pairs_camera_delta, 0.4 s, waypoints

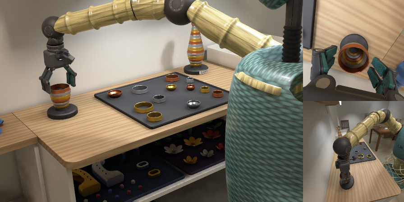R -357 -57 1692, -1 90 43, -77 27 -58, 93. Camera 669, -5 -93 -37

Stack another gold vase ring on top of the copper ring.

position x=+1 y=-17 z=-6 rotation rx=+0.1 ry=+0.1 rz=+0.0 grip=-1
